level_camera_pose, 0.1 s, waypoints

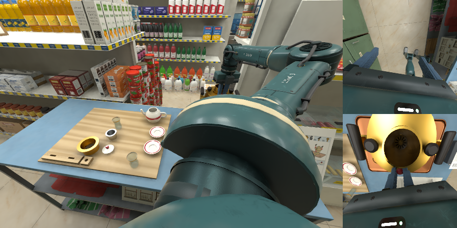R 266 340 604, 0 100 0, 99 0 11, 17. L -545 250 -223, 0 100 0, 45 0 89, 110. Base. Head -63 38. Camera 1383, 0 62 79, 100 0 0
R566585401500600500599500511017 L364562194500600500545500589110 B500500500 E500500

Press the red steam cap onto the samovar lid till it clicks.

R566585401500600500599500511009 L364563194 B499500500 E501500
